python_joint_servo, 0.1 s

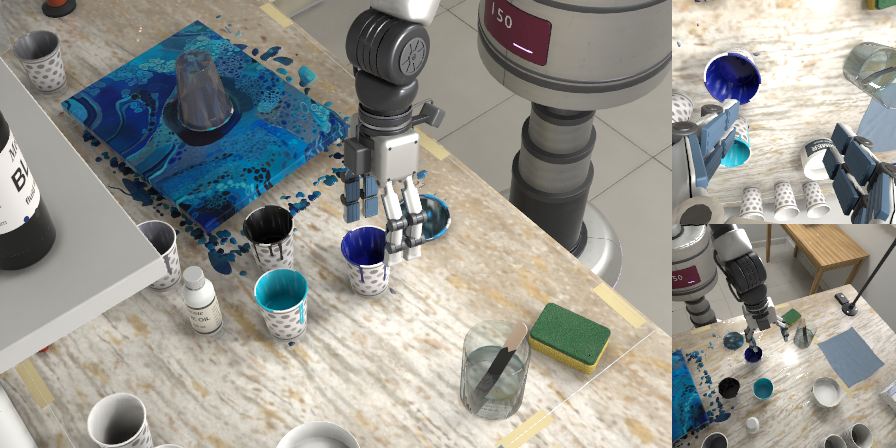R joints -18 50 86 12 29 18, 605 219 191, 21 18 -96, 13 97 21, 96. Torso joints 276. Camera 1056 825 1133, -34 -54 -77, -80 60 -6
arm.servo_j([-0.321, 0.880, 1.495, 0.211, 0.514, 0.307])
arm.gripper.move(0.096)
torso.move(0.276)

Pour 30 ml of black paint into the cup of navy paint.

arm.servo_j([-0.217, 0.871, 1.532, 0.190, 0.452, 0.041])
